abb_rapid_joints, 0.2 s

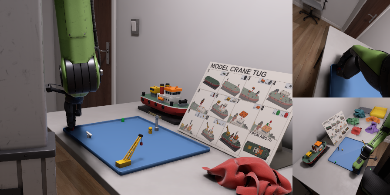R joints -11 5 97 -48 7, 419 -192 30, 0 0 -100, 100 -9 1, 12, tips 15 34 124, 24 60 125, 7 61 125, -10 40 66. Torso joints 871. Base. Camera -773 -133 397, 94 -27 -22, -28 -96 2
MoveAbsJ [-11.3,4.7,96.8,-48.4,7.4], vmax, fine, tool0;
g_MoveTo 11.9;
Set_thumb [15.4,33.5,124.3];
Set_index [23.8,60.2,125.1];
Set_middle [6.5,60.6,125.3];
Set_ring [-9.8,40.3,65.6];
Set_torso [870.9];
Set_base [0.0,0.0,0.0];

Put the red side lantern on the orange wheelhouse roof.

MoveAbsJ [-11.1,4.6,95.8,-47.6,7.4], vmax, fine, tool0;
g_MoveTo 14.3;
Set_thumb [15.3,31.9,124.8];
Set_index [23.9,61.1,125.3];
Set_middle [6.6,61.5,125.6];
Set_ring [-9.9,40.9,65.7];
